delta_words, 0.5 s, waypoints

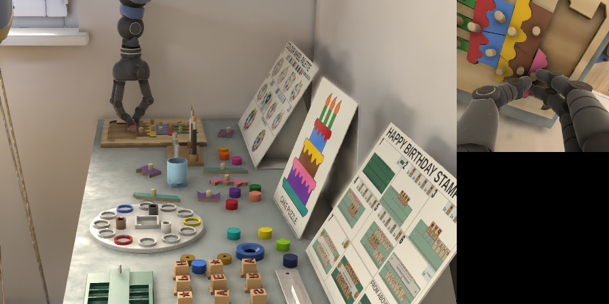R -275 604 2180, 0 100 -3, -90 -1 -44, 1, tips 0 -13 176, 15 13 179, -15 8 176. Camera 648, 1 31 95, 100 -2 0

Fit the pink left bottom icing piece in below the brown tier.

R down 3 away 6 tipaway 0 close 1t500504498i500494498m500501500
